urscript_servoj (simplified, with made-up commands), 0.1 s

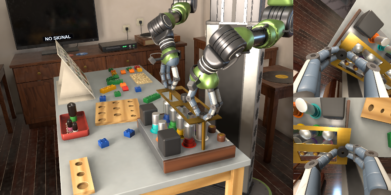R joints -7 -36 123 33 -63 122, 264 -145 179, -2 -1 -100, -56 -83 2, 17, tips 0 -18 145, 12 16 146, -12 16 146. L joints -13 3 92 40 -93 94, 458 65 180, 1 1 -100, -20 -98 -1, 18, tips 0 19 144, 12 -15 146, -12 -17 146. Torso joints 824. Base. Camera 1225 349 570, -78 -50 -38, -52 85 -6
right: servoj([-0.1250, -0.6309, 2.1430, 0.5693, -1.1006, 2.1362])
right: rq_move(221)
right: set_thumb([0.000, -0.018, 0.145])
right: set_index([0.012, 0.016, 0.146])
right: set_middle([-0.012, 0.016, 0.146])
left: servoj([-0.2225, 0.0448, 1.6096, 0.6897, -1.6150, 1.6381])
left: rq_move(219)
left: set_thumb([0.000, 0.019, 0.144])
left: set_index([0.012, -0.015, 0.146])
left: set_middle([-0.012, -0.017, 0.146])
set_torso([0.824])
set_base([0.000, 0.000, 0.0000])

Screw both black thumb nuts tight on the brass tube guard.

right: servoj([-0.3013, -0.6864, 2.1647, 0.2182, -0.8076, 2.8060])
right: rq_move(251)
right: set_thumb([0.000, -0.007, 0.141])
right: set_index([0.012, 0.005, 0.143])
right: set_middle([-0.012, 0.007, 0.143])
left: servoj([-0.2331, 0.1258, 1.5126, 0.6664, -1.8778, 1.2987])
left: rq_move(249)
left: set_thumb([0.000, 0.009, 0.141])
left: set_index([0.012, -0.009, 0.144])
left: set_middle([-0.012, -0.009, 0.143])
set_base([0.000, 0.000, 0.0002])
